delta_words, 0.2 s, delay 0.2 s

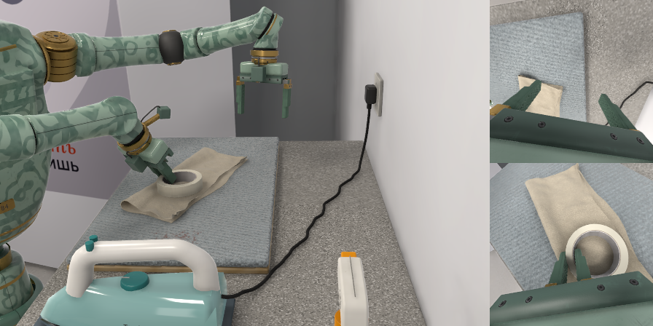R -193 475 1143, 36 82 44, 78 0 -63, 15. L 31 387 1337, -6 99 -13, 91 0 -41, 110. Camera 527, -1 37 93, 100 4 0

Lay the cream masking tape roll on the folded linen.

R up 2 tipaway 0 open 20 L right 0
